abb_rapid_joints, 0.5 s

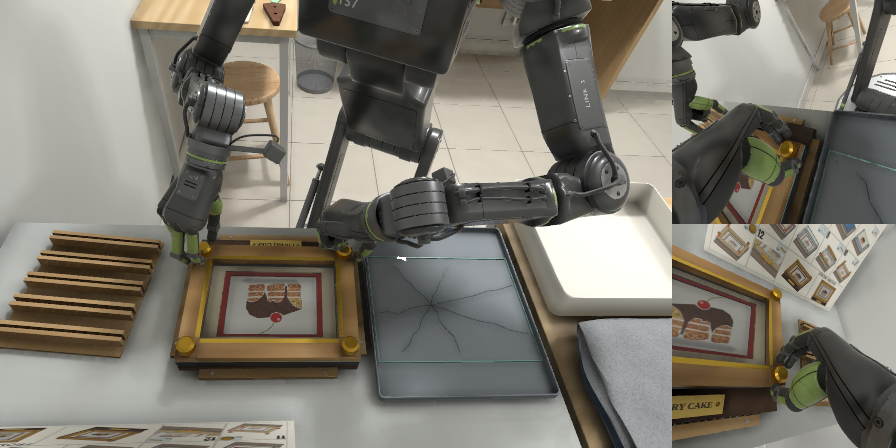R joints 21 21 -36 114 7 -88 40, 465 -121 857, 0 0 -100, 100 0 0, 32, tips 14 24 124, 24 70 125, 5 70 125, -9 39 60, -21 39 54. L joints 38 37 -52 104 84 -80 -60, 367 89 858, 0 -1 -100, 32 95 -1, 31, tips 20 -25 124, 24 -72 125, 5 -70 125, -10 -40 61, -21 -39 55. Torso joints 458. Base. Camera 828 209 1452, -64 -20 -75, -39 92 9
T_ROB_R: MoveAbsJ [21.0,21.4,-36.0,113.6,7.0,-88.1,40.1], vmax, fine, tool0;
T_ROB_R: g_MoveTo 31.6;
T_ROB_R: Set_thumb [13.7,23.5,123.7];
T_ROB_R: Set_index [24.3,70.1,125.0];
T_ROB_R: Set_middle [5.5,70.2,125.0];
T_ROB_R: Set_ring [-9.5,39.2,60.4];
T_ROB_R: Set_little [-21.4,38.9,54.4];
T_ROB_L: MoveAbsJ [38.4,36.7,-51.6,103.6,84.3,-79.7,-59.5], vmax, fine, tool0;
T_ROB_L: g_MoveTo 30.9;
T_ROB_L: Set_thumb [20.1,-25.3,123.7];
T_ROB_L: Set_index [23.5,-72.0,125.1];
T_ROB_L: Set_middle [5.0,-70.4,124.9];
T_ROB_L: Set_ring [-9.6,-40.0,61.0];
T_ROB_L: Set_little [-21.2,-39.2,55.3];
Set_torso [457.6];
Set_base [0.0,0.0,0.0];

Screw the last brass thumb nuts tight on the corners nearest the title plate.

T_ROB_R: MoveAbsJ [25.9,32.5,-36.8,109.1,38.3,-71.4,7.2], vmax, fine, tool0;
T_ROB_R: g_MoveTo 17.4;
T_ROB_R: Set_thumb [15.1,30.8,124.1];
T_ROB_R: Set_index [23.8,64.5,125.4];
T_ROB_R: Set_middle [6.1,64.0,125.5];
T_ROB_R: Set_ring [-9.9,39.9,65.8];
T_ROB_R: Set_little [-21.1,39.1,59.3];
T_ROB_L: MoveAbsJ [28.0,41.9,-47.0,117.6,62.5,-66.8,-20.8], vmax, fine, tool0;
T_ROB_L: g_MoveTo 17.5;
T_ROB_L: Set_thumb [15.0,-30.6,124.2];
T_ROB_L: Set_index [23.4,-61.4,125.1];
T_ROB_L: Set_middle [6.6,-60.5,124.9];
T_ROB_L: Set_ring [-9.6,-39.9,64.9];
T_ROB_L: Set_little [-20.9,-38.9,59.1];
Set_base [0.0,-0.1,0.0];
